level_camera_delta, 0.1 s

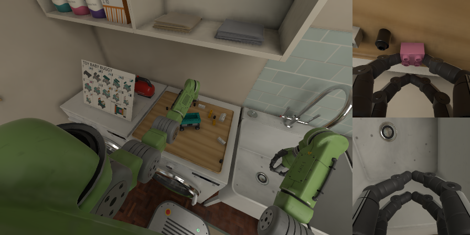R 480 619 202, 0 100 0, -50 0 -87, 0, tips 18 -5 146, 18 8 146, -18 7 145, -18 -6 146. L 116 648 717, 10 82 56, -98 0 18, 25, tips 18 21 145, 18 -20 146, -18 -6 146, -18 4 146. Base. Camera 684, 1 77 63, 100 -1 0

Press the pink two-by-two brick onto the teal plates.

R500500500t500502498i500496498m500497499r500504498 L500499500500500500485t500472487i500540477m500539470r500462470 B500500500
